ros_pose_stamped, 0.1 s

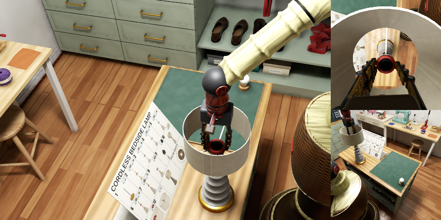R 477 243 358, 0 1 -100, -100 6 0, 53. Base. Camera 385 994 1383, 21 -63 -75, -97 -21 -9
pose: {position: {x: 0.4775, y: 0.2433, z: 0.3582}, orientation: {x: -0.685, y: 0.729, z: 0.004, w: 0.001}}
gripper: {position: 0.0530}
base: {forward: 0.0000, left: 0.0000, turn_left: 0.000}

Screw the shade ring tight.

pose: {position: {x: 0.4773, y: 0.2427, z: 0.3576}, orientation: {x: -0.469, y: 0.883, z: 0.004, w: -0.003}}
gripper: {position: 0.0631}
base: {forward: -0.0001, left: 0.0000, turn_left: 0.000}
